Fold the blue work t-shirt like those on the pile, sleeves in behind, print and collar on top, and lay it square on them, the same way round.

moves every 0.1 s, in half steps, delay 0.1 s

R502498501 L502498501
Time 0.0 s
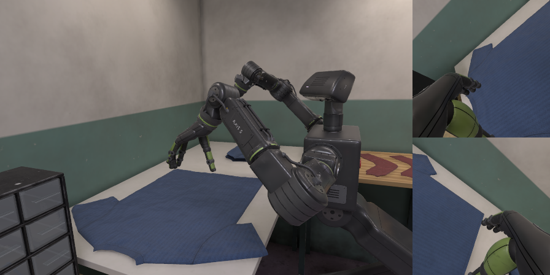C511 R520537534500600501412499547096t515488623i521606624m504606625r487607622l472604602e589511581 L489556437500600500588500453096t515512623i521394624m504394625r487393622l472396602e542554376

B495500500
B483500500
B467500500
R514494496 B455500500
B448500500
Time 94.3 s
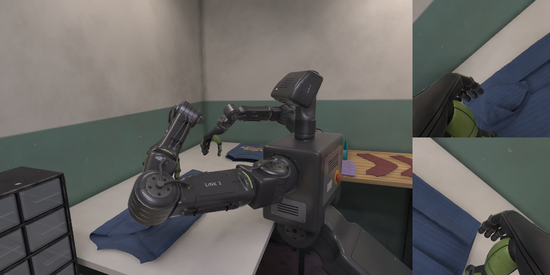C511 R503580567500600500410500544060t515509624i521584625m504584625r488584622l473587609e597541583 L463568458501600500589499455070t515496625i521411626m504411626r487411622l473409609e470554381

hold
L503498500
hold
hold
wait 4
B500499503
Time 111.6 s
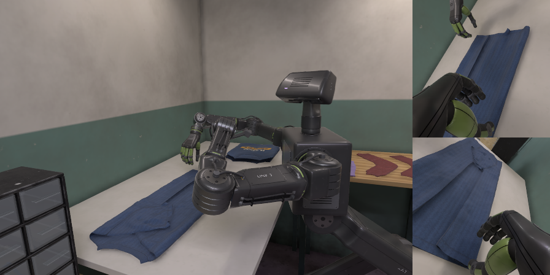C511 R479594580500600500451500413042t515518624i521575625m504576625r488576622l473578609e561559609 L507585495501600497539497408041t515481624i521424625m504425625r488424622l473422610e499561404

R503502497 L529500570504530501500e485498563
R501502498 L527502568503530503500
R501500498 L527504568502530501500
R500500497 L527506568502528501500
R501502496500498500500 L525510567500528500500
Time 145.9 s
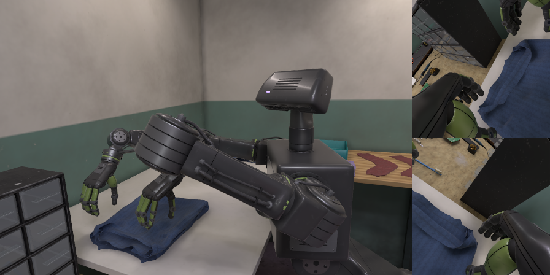C511 R415589448500600499455499411060t515509625i521584625m504584626r488585622l472587609e489554505 L462589424500600500585500552060t515491625i521416625m504416625r488415621l473416611e483523364

hold
R503498500 L502498501
R503500500t500498500i500502500m500501500r500501500l500501500 L502500501500498500500t500502500i500499500m500498500r500498500l500498499
R500506500 L501502496500496500500
R498512499i500501500 L501506493500492500500i500499500m500499500l500499499
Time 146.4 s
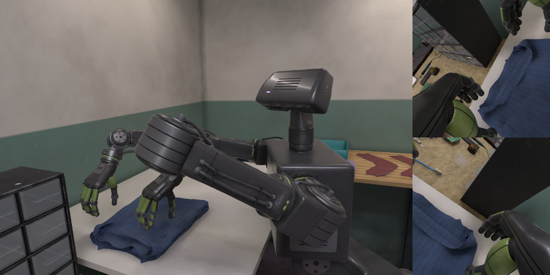C511 R415590448500600499455499411062t515508625i521586625m504585625r488586622l472588609e489554505 L462589423500600500585500553062t515492625i521415625m504414625r488414621l474418611e482523364

R497514497m500501500r500501500 L499508492500490500500
R495514496502500501500 L498512493500488500500l499497499
R497518497 L499514492502488501500l499496499
R498520499 L499518492502486501500
R498522499 L499520492500486500500
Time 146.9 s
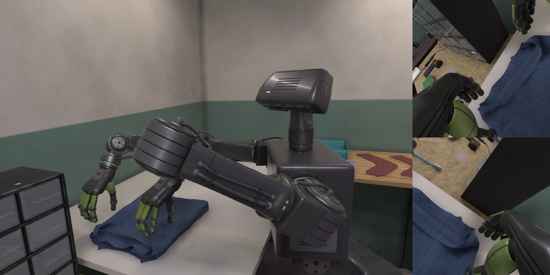C511 R414595447500600500455500411063t515508625i521586625m504586625r488586622l472588609e488557504 L461593421500600500578500563063t515492625i521415625m504414625r488413621l474419611e481525364

R498520499 L499524494500486500500
R498520499 L500524497499488502500
R500520497 L500524497499490502500
R501518498499498502500 L500526497499492502500
R503514500e499504502 L501526498499492502500
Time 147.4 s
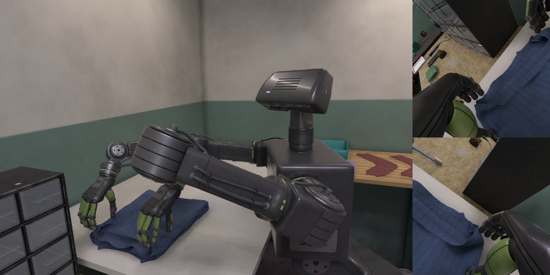C511 R413600447500600500455500410063t515508625i521586625m504586625r488586622l472588609e488560503 L461600420500600499571501570063t515492625i521415625m504414625r488413621l474418611e479528367

R502512501 L503522500499494502500
R503508500 L503516500
R503506500
hold
hold
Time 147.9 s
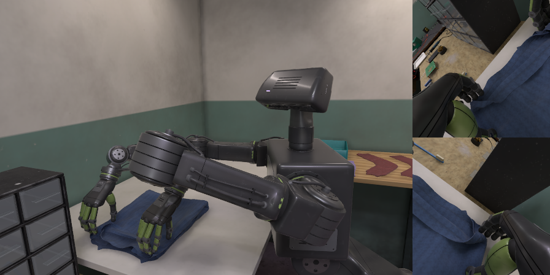C511 R413603447499600499456499410063t515508625i521586625m504586625r488586622l472588609e488561504 L461604420499600499569502572063t515492625i521415625m504414625r488413621l474418611e478531369

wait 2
L501500498
R503502500 L501502498
R503506500 L503506500
R502508501 L502506501
R500506500 L502506501
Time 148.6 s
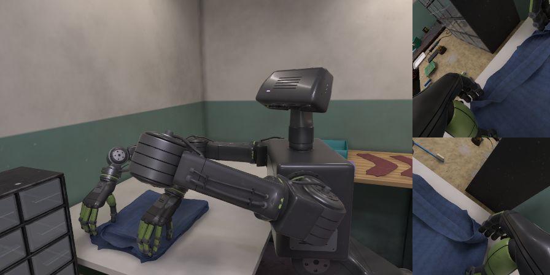C511 R413604446499600499456499410063t515508625i521586625m504586625r488586622l472588609e488561504 L461605420499600499569502572063t515492625i521415625m504414625r488413621l474418611e477531369

R501506498 L501506498
R503506500 L501508498
R503506500 L501508498
R503508500t500501500 L503506500
L503504500
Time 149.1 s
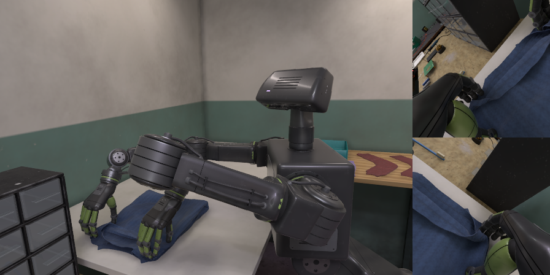C511 R413606446499600499456499410064t515507624i521586625m504586625r488586622l472588609e488562504 L461607420499600499569502573063t515492625i521415625m504414625r488413621l474418611e477532369

R502506501 L501504498
R500508500 L501506498
hold
hold
R503508500t501502500
L500506500
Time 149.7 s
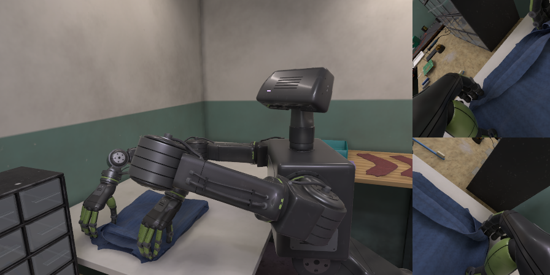C511 R413606446499600500456499410064t515507624i521586625m504586625r488586622l472588609e488563504 L461608420499600499569501573063t515492624i521415625m504414625r488413621l474418611e477533369

R502508501i501500500 Lt499499500
Rt501503500
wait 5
Ri499500501 Lt500499500
hold
Rt500503501
hold
Ri500500499
Ri500503499r500498500l500498500
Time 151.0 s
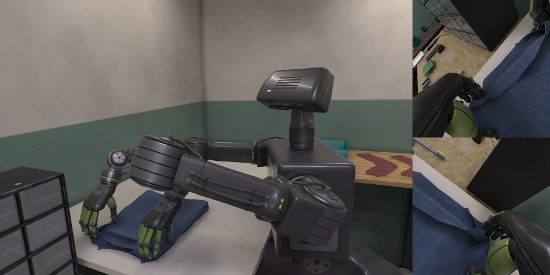C511 R413606447499600500456499410063t515508625i521586626m504586625r488586622l472588609e488563504 L461608420499600499569501573063t515492624i521415625m504414625r488413621l474418611e477533369

Rt501509500i500499500m500497500r500496500l500496500 Lt501499500
Rt501517498i500495500m500495499r500496500 Lm501499500
Rt501519498i500493500m500495499
R501508498497500500500t501515498i500493499m500495499r500496500l500497500
Rt500507499m500495500r500493500l500494500
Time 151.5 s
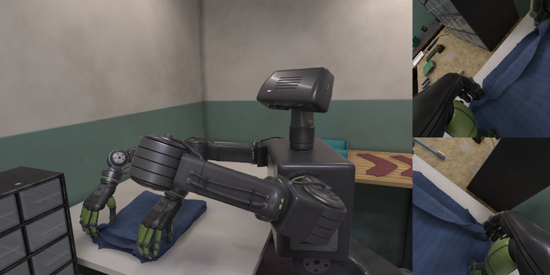C511 R413606447499600500456499410047t515520624i521582625m504581625r488582622l472584609e488563504 L461608420499600499569501573063t515492624i521415625m505414625r488413621l474418611e477533369

Rt500502500i500496500m500495500r500493500l500493500
Rt500500501r500494500l500494500 Lm499500500
Rt500500501 Lt501499501
Ri500499500r500497500l500498500
Rm500499500l500498500
Rt500499500
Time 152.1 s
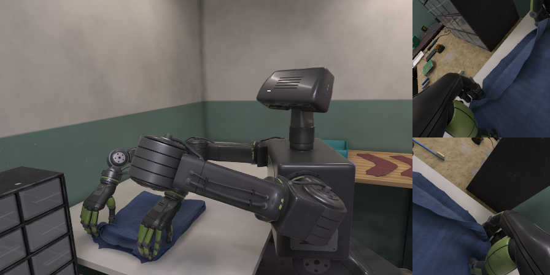C511 R413606446499600499456499410042t515520624i521578625m504575625r488572622l472574609e488563504 L461608420499600499569501572063t515492625i521415625m504414625r488413621l474418611e477533369

Rm500499501r500499500
hold
hold
Rm500499500
hold
hold
Lt501499500
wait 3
Lt501498499
hold
Lm500501500
L503504500
Lt500499501
hold
R502508501501500498500
R502508501504500498500 L501506498500500500500
R503508500504500498500 L501506498501500498500
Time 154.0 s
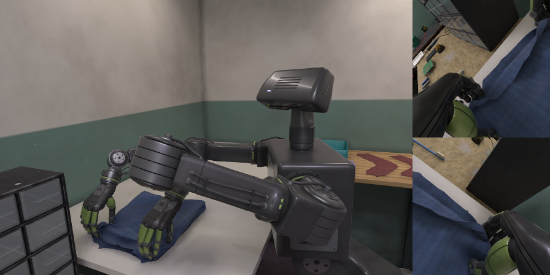C511 R413606446500600500456500410042t515520624i521578625m504575625r488571622l472574609e487562503 L461608420499600499569501573062t515492624i521415625m504414625r488413621l474418611e477533369

R503508500504500498500 L501506498501500498500
R502508501504500498500 L501506498501500498500
Rl500499500
Li500499500
Lm501500500
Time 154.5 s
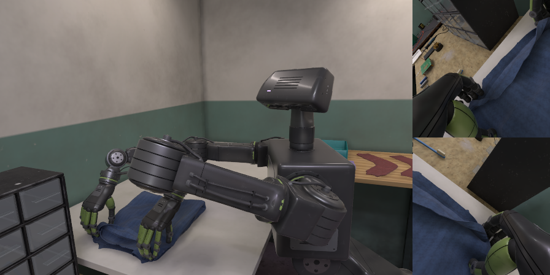C511 R413606446501600502456502410042t515520624i521578625m504574625r488571622l472573609e487562501 L461608420501600501569498573062t515492624i521415625m504414625r488413621l474418611e477533367

L503506500
R502510501
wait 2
Lm499500500
R503508503t500503500i500498500m500499500 Lt500494500i500505500m499505500r500505500l499496498
R505508504t501512498i500493499m500497499 L503506503t500495500
R505510507t502522495i500488498m500494498r500499500 L505506504501500498500t500495500i500505500m500505500r500505500
R505508507t502527493i500485498m500492498 L506506502t500495500i500505500m500505500r500505500
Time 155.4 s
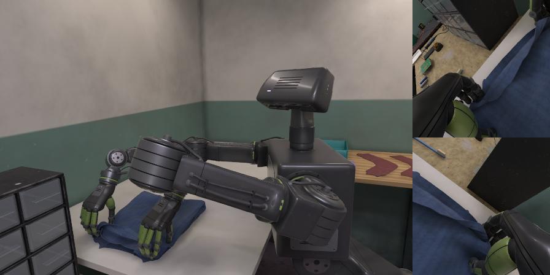C511 R413607447501600502456502410030t516527623i521574624m504572624r488571622l472573609e487562502 L461608421501600502569498573056t515489624i521418625m504418625r488418621l474417611e476533368

R505506507t502522493i500487498m500493498r500497500l501498500 L506506502501500498500t500495500i500505500m500505500r500505500l499497498
R505506507t501516495i500489498m500493499r500496500l501496500 L507506503i500505500m500505500r500505500l499497498
R504508508t501513495i500489498m500492499r500495500l500495500 L507506503t500501500i500505500m500505500r500505500l499492498
R504508508t501513495l500496500 L507506503i500505500m500505500r500505500
R505508509t501514495i499489498m500492499r500497500l500496500 L506506505i500505500m500504500r500505500
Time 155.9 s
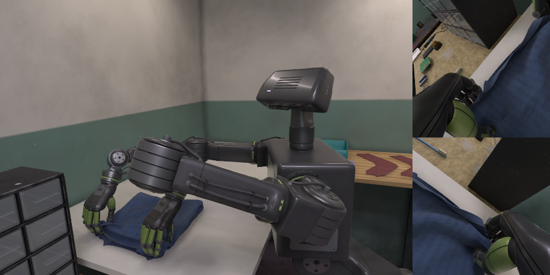C511 R413607448500600502456502410013t517539621i521567624m504567624r488566622l472568609e488562504 L462608421501600503569497573048t515487624i521423625m504424625r488425622l473414610e476534368

R505508509t501515494i499488497m501491498r500497500l500497500 L508506506500500497500i500505500m500504500r500505500
R505508509t501516494r500497500l500497500 L509506508i500505500m500504500r500505500
R507508511i500487497m501491498r500497500 L509506505i500505500m500504500r500505500
R507510511l500498500 L509506505i500505500m500504500r500505500
R505510509t501517493m500491497 L508506506i500506500m500504500r500505500
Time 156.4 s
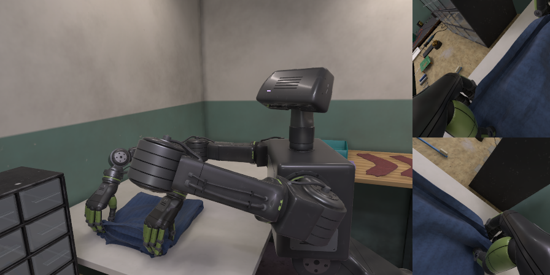C511 R414607449500600502456502410012t517539621i521566625m504566625r488562622l472564609e488562506 L463608422502600503568497573044t515488624i521429626m504430625r488432622l473410609e476534369

R505510509i499487496m500490497r500499500l500498500 L508506506i500506500m500504500r500505500
R504510511t501518493r500499500 L508506506i500506499m500504500r500505500
R504508511 L508506506i500507499m500504500r500505500
R506510512i500486496m500490497r500499500 L508506506m500504500r500505500
R506510512t501518492 L508506506i500505500m500499500r500506500
